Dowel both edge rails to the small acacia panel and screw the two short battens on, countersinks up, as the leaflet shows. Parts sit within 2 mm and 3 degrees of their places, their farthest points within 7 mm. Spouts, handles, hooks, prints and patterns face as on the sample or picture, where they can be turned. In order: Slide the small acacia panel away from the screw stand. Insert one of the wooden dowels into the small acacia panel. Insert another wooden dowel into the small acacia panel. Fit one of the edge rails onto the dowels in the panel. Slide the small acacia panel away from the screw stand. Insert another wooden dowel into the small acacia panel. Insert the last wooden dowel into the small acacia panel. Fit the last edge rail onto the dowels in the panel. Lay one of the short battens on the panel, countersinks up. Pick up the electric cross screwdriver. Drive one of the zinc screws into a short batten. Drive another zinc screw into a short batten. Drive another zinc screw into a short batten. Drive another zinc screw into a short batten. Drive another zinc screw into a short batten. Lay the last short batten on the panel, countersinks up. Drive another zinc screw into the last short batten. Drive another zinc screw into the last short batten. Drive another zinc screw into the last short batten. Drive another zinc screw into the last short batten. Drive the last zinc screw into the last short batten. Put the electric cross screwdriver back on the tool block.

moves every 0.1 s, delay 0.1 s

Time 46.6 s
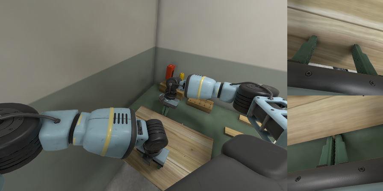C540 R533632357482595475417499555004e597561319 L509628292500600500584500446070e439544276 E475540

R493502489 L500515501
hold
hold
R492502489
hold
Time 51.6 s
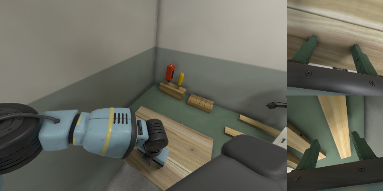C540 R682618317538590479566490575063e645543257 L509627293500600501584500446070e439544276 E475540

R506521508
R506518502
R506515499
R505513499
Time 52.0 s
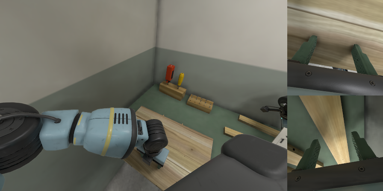C540 R685628320538590479566489575063e644546265 L509628293500600500584500446070e439544276 E475540

R504508500
R502504501
hold
R500501501500500500460
R500501501500500500460
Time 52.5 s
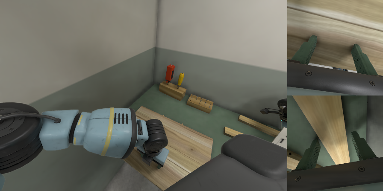C540 R686630319538590479566489575063e644546266 L509628293500600500584500446070e439544276 E475540

R500501502500500500460
R500501502500500500460
R500501502499500500490
R500501501499500500490
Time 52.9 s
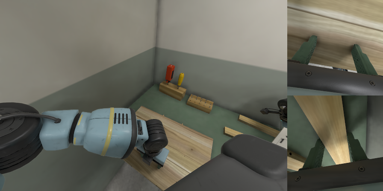C540 R686630319538590479566489575045e644546266 L509628293500600500584500446070e439544276 E475540

R501501501500500500490
hold
hold
R500501502
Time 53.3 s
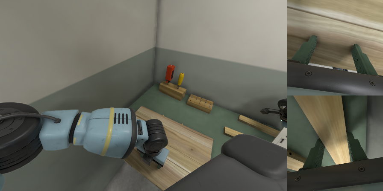C540 R686630319538590479566489575045e644546266 L509628293500600500584500446070e439544276 E475540

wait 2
R500496501 L500504501
R498488500 L500494501
R491478493500499500500 L499483501
R482470486499498501500e505494471 L497477496
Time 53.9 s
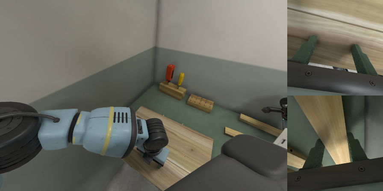C540 R685626318538590479565489575045e644545263 L509626292500600500584500446070e439543275 E475540

R474473486498493503500e504496472 L491480485e488483497
R470482493497487505500e503496478 L485486474500500500460e483482496
R470489497496484507500e501496486 L480492469500500500460e479486494
R471494498496484507500 L480500467499500500460e480494495
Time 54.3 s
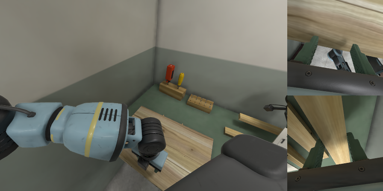C540 R674616314536591482555495584045e646543252 L504618285500600500584500446057e434536275 E475540

R471495500497484507500 L487511479499500500460e490503498
R471495500496483507500 L495521492500500500464e500511501
R471495501496483507500 L499516498
R471494501497483507500 L500506500
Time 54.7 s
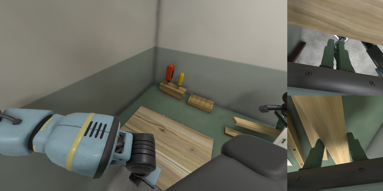C540 R661614314530594486531505595045e646542248 L499623277500600500584500446000e428536273 E475540

R472493501498483506500
R471492503498483505500
R471491505498482505500e500502501
R471491506499482505500
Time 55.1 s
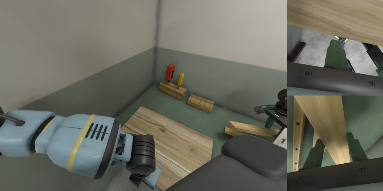C540 R648611315525596490505509599045e646540246 L499624278500600500584500446000e429537274 E475540

R472490507500482505500
R472489508500482504500
R471489508500482504500
R471489509500482504500
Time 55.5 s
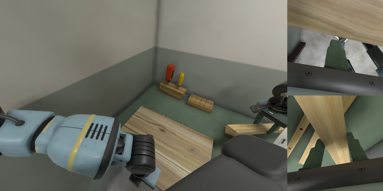C540 R636606318520598496476509597045e646541247 L499624278500600500584500446000e429537274 E475540

R472488509501482504500e500504506
R472488510501482504500e500505508
R472488510501482504500e499503511
R471488509501482503500e499501511
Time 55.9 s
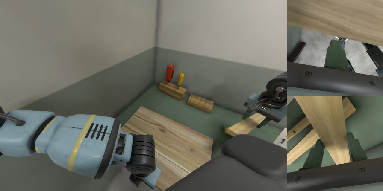C540 R623601323514599502450506586045e646542250 L499624278500600500584500446000e429537274 E475540

R471488509501482503500e499502512
R473489509501484503500e499504513
R484493505500490503500e499502508
R495498501
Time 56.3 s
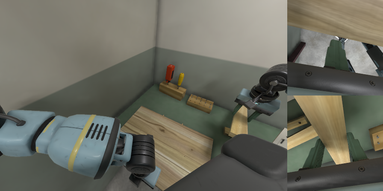C540 R611597326508599506429501571045e645544256 L499624278500600500584500446000e429538274 E475540

R500500500
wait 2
L500500500
R499499499
R499499498
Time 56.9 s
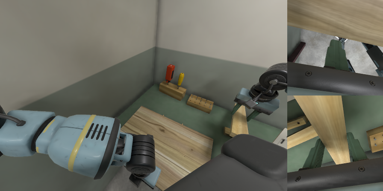C540 R611597326508600506429501570045e645543256 L499624278500600500584500446000e429538274 E475540

hold
hold
hold
R488494504501492501500
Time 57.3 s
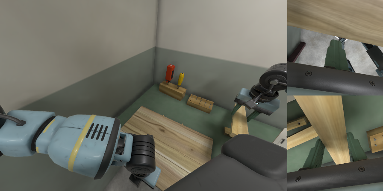C540 R611596326508600506429501570045e645543256 L499624278500600500584500446000e429538274 E475540

R475489508501484503500
R470487509501482503500
R471488509501482504500
R471488509501482504500
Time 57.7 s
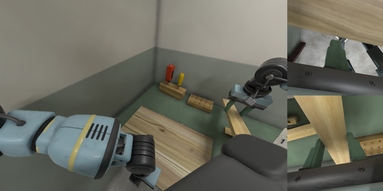C540 R601592329502600508415497553045e644543261 L499624278500600500584500446000e429538274 E475540

R471487509501482504500
R471488508501482503500
R472489508502482503500
R473492509502482504500
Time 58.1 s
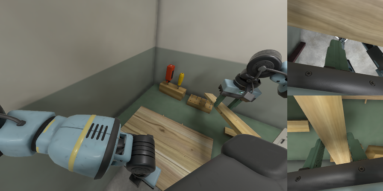C540 R588587333494599509404492527045e642543270 L499624278500600500584500446000e429538274 E475540

R474495510502482504500
R475499510503482503500
R476502509504482502500
R478505510504482502500
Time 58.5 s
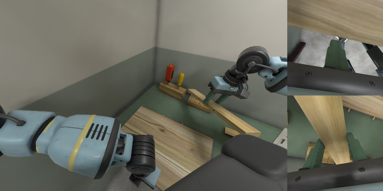C540 R577586337486598511401486499045e639543278 L499624278500600500584500446000e429538274 E475540

R479508511504482502500
R480512511505483502500
R482516511506483502500
R483518512507483502500
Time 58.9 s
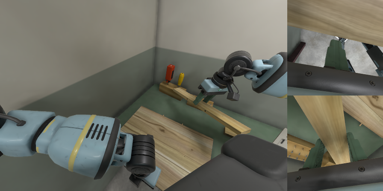C540 R568590342480597513406484471045e636544284 L499624278500600500584500446000e429538274 E475540

R484521512507483501500
R484522512507483501500
R485522511507483502500
R485521511507483502500
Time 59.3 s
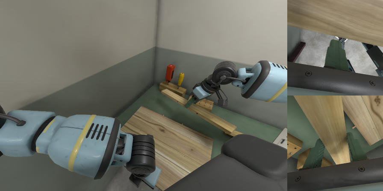C540 R560600348474595516417486446045e634545288 L499624278500600500584500446000e429538274 E475540

R485521512507483501500
R484522511507483501500
R484523511507484502500
R486524510506486502500
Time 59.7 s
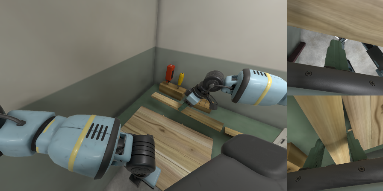C540 R553610353467592518435491425045e631548293 L499624278500600500584500446000e429538274 E475540

R490527507505489501500e492505510
R495529504503494500500e493505508
R498527502501498500500e495505506
R500517499
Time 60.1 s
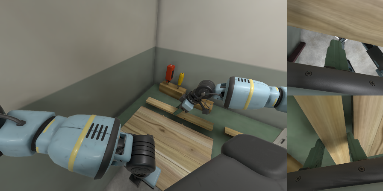C540 R550622355463591519446495416045e627551297 L499624278500600500584500446000e429538274 E475540

hold
hold
hold
R500507499 L499506499500501500500
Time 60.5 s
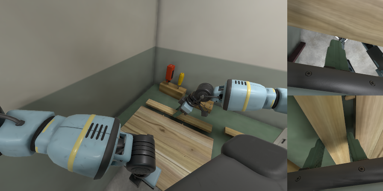C540 R550625355463591519446495416045e627551298 L499624278500600500584500446000e429537274 E475540

R499514498501500501500 L498512498
R499512499 L498516498500501500500
R500506500 L499516500
R500504500 L501510501
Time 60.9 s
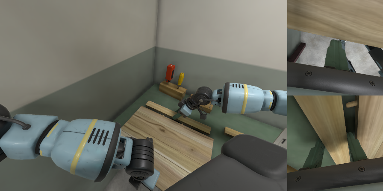C540 R550629355462590520446496416045e626552298 L499629277500600500583500445000e429540274 E475540

R500504500 L502504502
L501501501
hold
hold
R500502498
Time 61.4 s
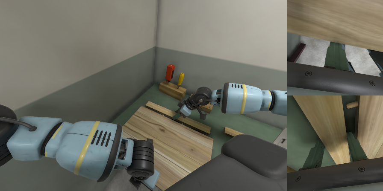C540 R550630355462590519446495416045e626553299 L499631278500600500583500445000e429542274 E475540

R499500497 L501500501
R499500496
R498500496
R498500496 L501500501
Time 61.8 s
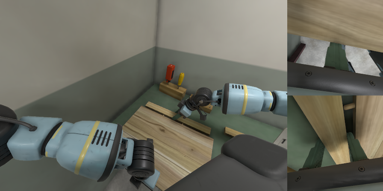C540 R549630354462590520446496416045e626552298 L499631278500600500583500445000e430542274 E475540

R498500497
R499500498
hold
R499500499501500499500
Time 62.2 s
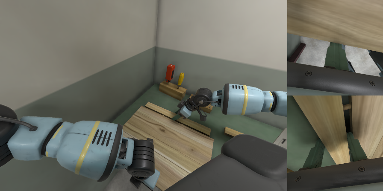C540 R549630353461590519446494416045e626552298 L499631278500600500583500445000e430542274 E475540

hold
hold
R500500500
R501500500501500499510
R501500500501500499505
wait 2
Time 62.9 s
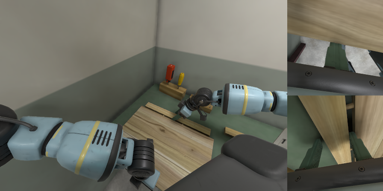C540 R549630353461590519445494416053e626552298 L499631277500600500583500445000e430542274 E475540

R499499499
R500491499
R500482500
R500483500
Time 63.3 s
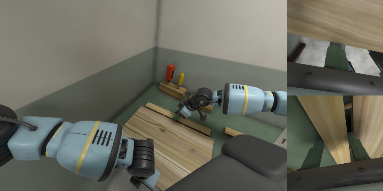C540 R549628353462591519445495416050e627552297 L499631277500600500583500445000e430542274 E475540

R501492501500500500462
R505498508
R509501515
R511502518
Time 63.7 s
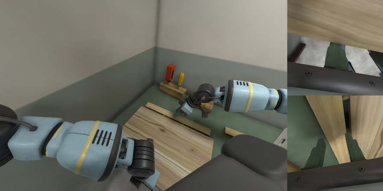C540 R550624354462590520446495416033e628551297 L499631278500600500583500445000e430542274 E475540

R510502516
R506501510
hold
hold
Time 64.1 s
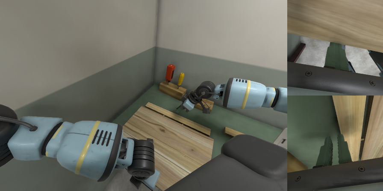C540 R554624361462590519446495416012e627551298 L499631278500600500583500445000e430542274 E475540

R500500500500500500488
hold
hold
hold
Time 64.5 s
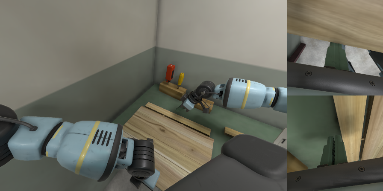C540 R554624361462590519446495416000e626552298 L499631278500600500583500445000e430542274 E475540

R501502500
R501511500
R500518500
R498514498
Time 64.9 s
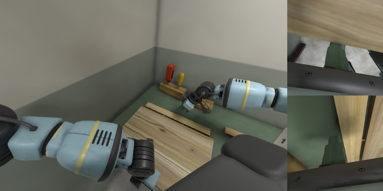C540 R554626361462590519446495416000e626552298 L499631278500600500583500445000e430542274 E475540

R497505494
R495500492 L502500504
R495500493 L504500506
R493500490 L505500508
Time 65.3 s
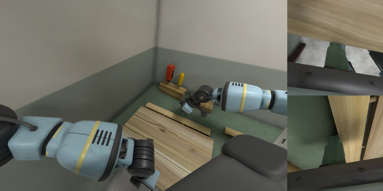C540 R553630359462590520445496416000e626553298 L499631278500600499583500444000e430542274 E475540

R491500488 L506500509
R490500486 L507500511
R489500485 L508500513
R490500486
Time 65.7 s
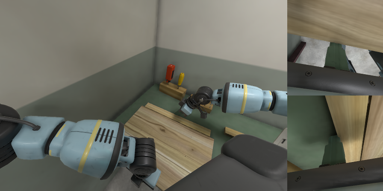C540 R552630357464590522444498417000e627553298 L500631278498600498583500444000e431543274 E475540

hold
L507500513
hold
R489500487
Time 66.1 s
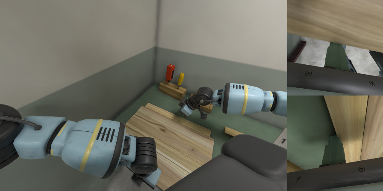C540 R552630357464590523444499417000e627553298 L500631278498600497583500444000e431543275 E475540

R489500486 L508500514
R488500485 L509500515
hold
hold
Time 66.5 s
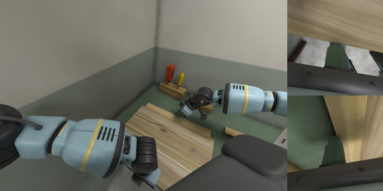C540 R552630357465591524444500417000e627553298 L500631278497600496583500444000e431543275 E475540

R494500494 L504500507
R500496500 L499496499e493493498
R501482500497497502500 L498482497e491484497
R499466497499496500540 L496467499e490476496
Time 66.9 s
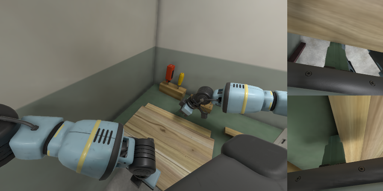C540 R552629357463590521445497416000e626553297 L499630277499600499583500444000e430542274 E475540

R491469486500492497540 L493460506e486474494
R482479477502487494540 L489457515e484474492
R478485472503484493540 L487456521
R478488470503484493540 L487458522
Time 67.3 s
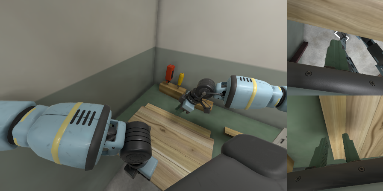C540 R547617350465592517458501409037e628550297 L496612282500600500583500445000e425531272 E475540

R478489470503484493540 L487458522
R478491469503484493540e491497511 L487459523
R478493469503484493538e489496513 L486458523
R478495469502483493500 L486458523
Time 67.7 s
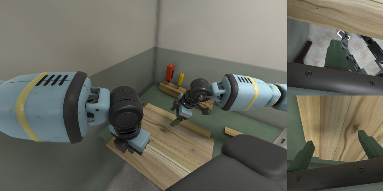C540 R537612337472595514482509402094e625549300 L490593292500600500583500445000e419523268 E475540

R479497467502483494500 L487458523e496482492
R479499467502484494500 L487459523e499483493
R479502466501484494500 L487459522e499487494
R479504466501483494500 L486459522499500500500e502487495
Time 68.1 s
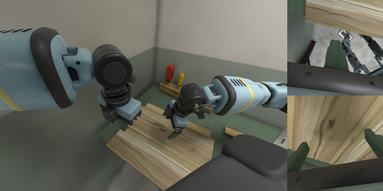C540 R528611322478597511509513401110e618549307 L484574302500600500583500445000e417515265 E475540

R479504466501483494500 L486458523e506485496
R480505465501483494500 L487459522e508487497
R480506466500483494500 L489463520e509489498
R480507466500483495500 L491470516e509491499
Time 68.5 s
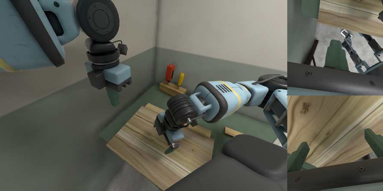C540 R519613307485599508535513407110e605551316 L478556312500600499583499445000e419510263 E475540

R479507466500483495500 L494483510501500500500e505494499
R479508467500483495500
R479509468499483495500 L500500500
R479509468499483495500
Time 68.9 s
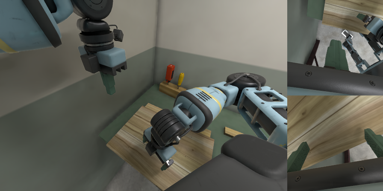C540 R510616293491599504559509420110e586554324 L476550315500600500583500445000e421507262 E475540

R479510467499483495500 L500500500
R480510468499483495500
R482509471499485496500
R485508477499487497500
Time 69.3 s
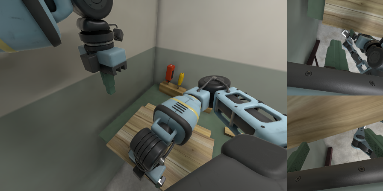C540 R501621279498600501578503438110e564558327 L476550315500600500583500445000e421507262 E475540

R491505486499492498500
hold
hold
hold
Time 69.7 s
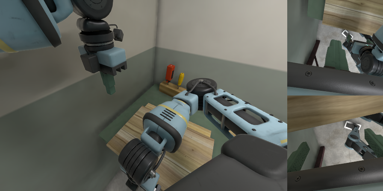C540 R498622274500600500584500446110e554561326 L476550315500600500583500445000e421507262 E475540

hold
L500500500
R500505501
R501514502
R501519502e504508499
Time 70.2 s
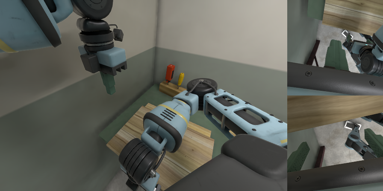C540 R498623274500600500584500445110e554561326 L476550315500600500583500445000e421507262 E475540

R501519503e504507499
R502515504500501500500e506506500
R503508505
R504502507
